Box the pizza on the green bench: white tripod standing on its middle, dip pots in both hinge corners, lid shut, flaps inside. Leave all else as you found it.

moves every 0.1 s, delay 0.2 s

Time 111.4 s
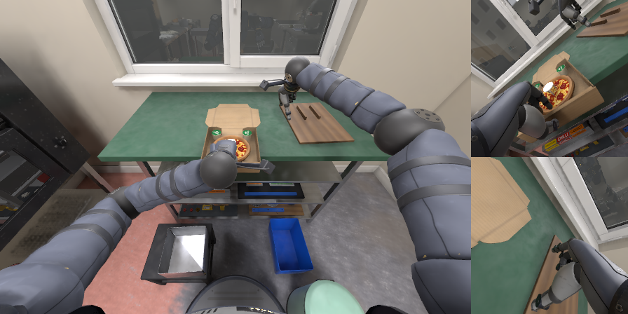C546 R554584410525597502494500600071t515488623i515606624m506544574r490540566l478539560e584544316 L496592341500594534500534406011t515472624i515434625m506457573r490460564l479461559e425594304 E500546

L500483498508501500500
L500488499507500500500
L500492499505500499500
L500496499
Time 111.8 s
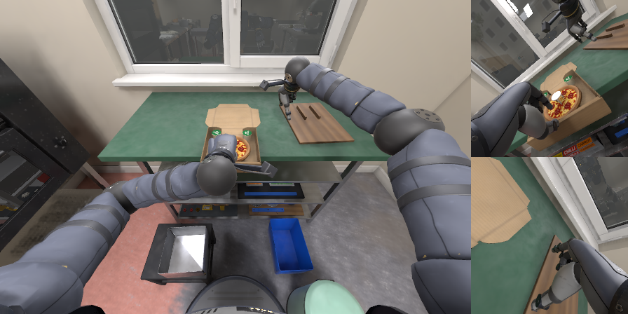C546 R554584410525597502494500600071t515488623i515606624m506544574r490540566l478539560e584544316 L496585341500589545499545411011t515472624i515434625m507456574r490460566l479461559e425591306 E500546

hold
hold
hold
hold
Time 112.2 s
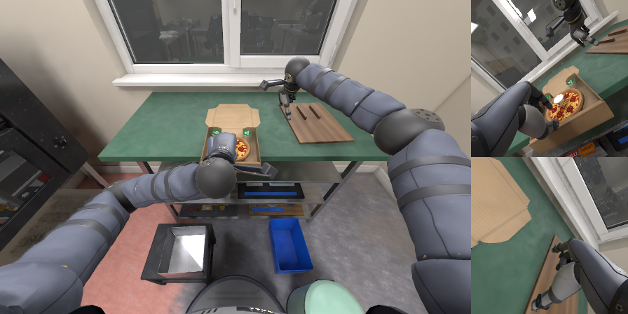C546 R554584410525597502494500600071t515488623i515606624m506544574r490540566l478539560e584544316 L496584341501588547500547412011t515472624i515435625m507456574r490460566l479461559e425591306 E500546

hold
hold
hold
hold
